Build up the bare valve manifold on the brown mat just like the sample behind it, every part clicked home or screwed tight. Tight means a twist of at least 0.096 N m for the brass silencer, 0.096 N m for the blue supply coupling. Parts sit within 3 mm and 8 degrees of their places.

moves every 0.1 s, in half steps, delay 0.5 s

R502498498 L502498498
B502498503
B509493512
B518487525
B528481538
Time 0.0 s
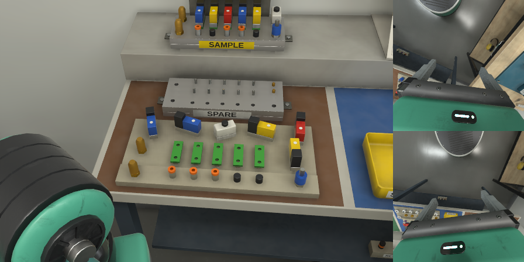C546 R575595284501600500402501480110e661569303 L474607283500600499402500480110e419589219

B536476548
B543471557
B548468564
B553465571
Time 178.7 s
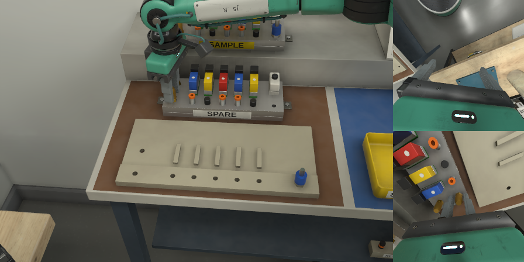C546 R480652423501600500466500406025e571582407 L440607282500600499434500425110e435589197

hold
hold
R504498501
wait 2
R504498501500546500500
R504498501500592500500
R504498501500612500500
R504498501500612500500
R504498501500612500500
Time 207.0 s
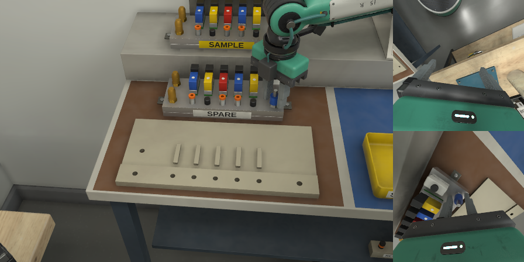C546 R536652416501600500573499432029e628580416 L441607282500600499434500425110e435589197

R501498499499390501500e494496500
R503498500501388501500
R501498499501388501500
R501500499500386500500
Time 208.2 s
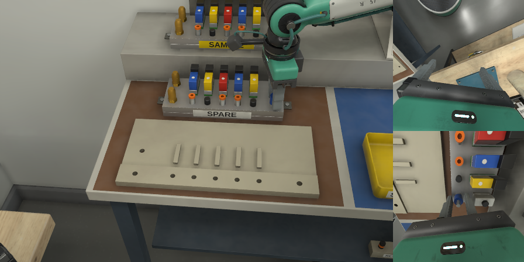C546 R536653416501600500481500598029e627577416 L441607282500600499434500425110e435590197

R501500499500388500500e496496502
R500496500499388501500
R501498499500386500500
R503498497500388500500
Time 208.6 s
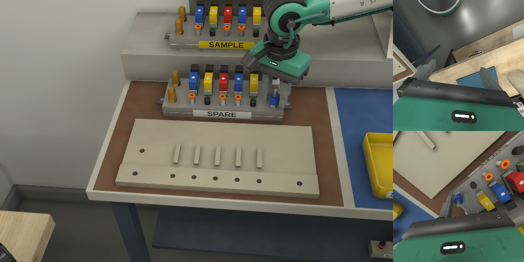C546 R536652416501600500415501552029e627577416 L441606282500600499434500425110e435589197

R503498497500388500500e494498500
R501498499500388500500
R500498500500394500500
R500500500500434500500
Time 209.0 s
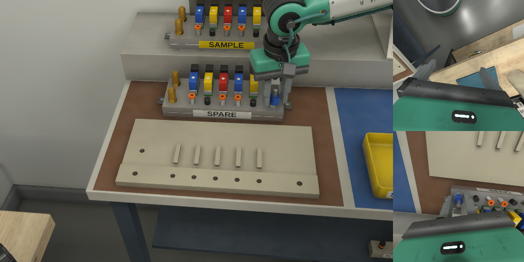C546 R536652416501600500404501472029e627576416 L441607282500600499434500425110e435590197

R501498499500476500500
hold
R501498499500500500471
R501498499
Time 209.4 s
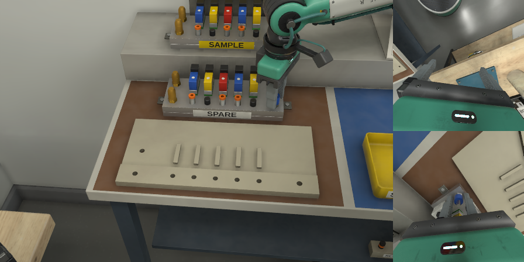C546 R537652416501600500456500410029e627576416 L441606282500600499434500425110e435589197

R501498499
hold
hold
hold
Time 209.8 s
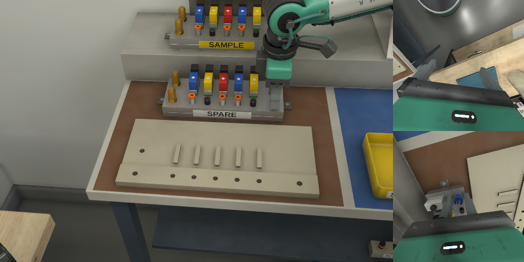C546 R536653416502600500485500401029e627576416 L441607282500600499434500425110e435589197

R501498499501548501500e497496500 Le499504504
R501498499501594501500
R501498499500610500500
R501498499500610500500
R501498499500612500500e496496502
R501498499500614500500 Le499502504
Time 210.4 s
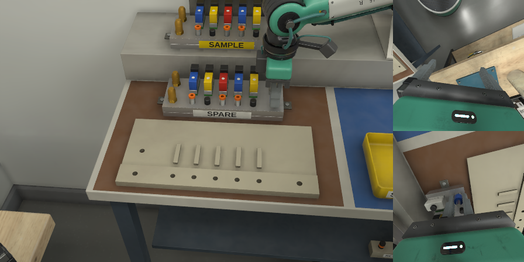C546 R536653416502600500485500401019e627576416 L441607282500600499434500425110e435589197

R501498499500614500500e497502500
R501498499500612500500
R501498499501612499500
R501498499501612499500
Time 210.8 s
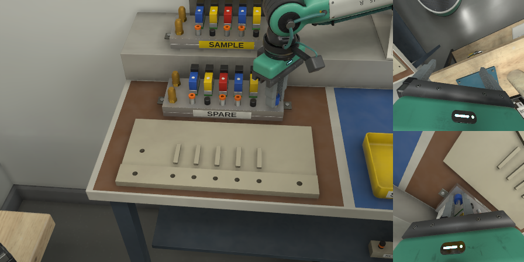C546 R536653416501600500422501438019e627577416 L441607282500600499434500425110e435589197

R501498499500612500500
R501498499500612500500e494502500
R501498499499612499500
R501498499500612500500
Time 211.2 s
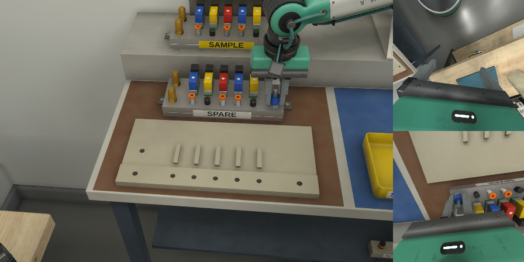C546 R536653416501600499401501517019e627577416 L441607282500600499434500425110e435590197

R501498499500612500500e494502500
R501498499499612499500
R501498499499612499500
R501498499500614500500e494504500
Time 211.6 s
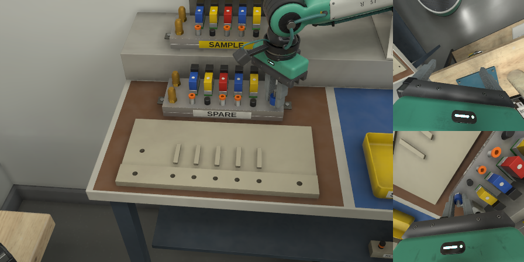C546 R536653416501600500447501585019e627578416 L441607282500600499434500425110e435589197

R501498499500614500500
R501498499499612499500
R501498499499610499500e496498502
R501498499500612500500
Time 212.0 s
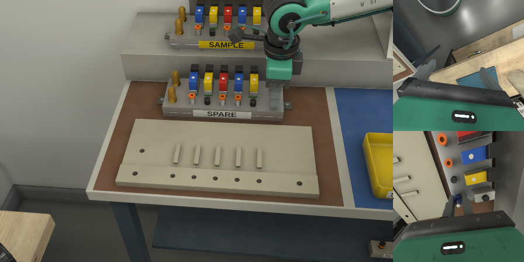C546 R536653416501600500516500599019e627578416 L441607282500600499434500425110e435589197

R501498499500612500500
R501498499500612500500
R501498499500612500500
R501498499500612500500e494500500
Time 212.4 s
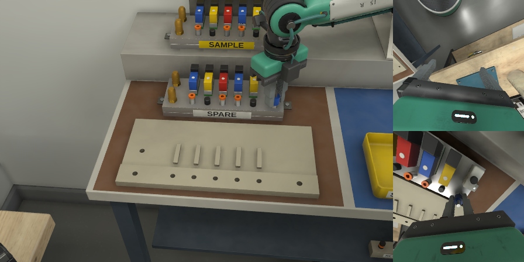C546 R536653416501600500589499545019e627579416 L441607282500600499434500425110e435589197

R501498499499614499500
R501498499499604499515
R501498499500564500510
R501498499500518500500
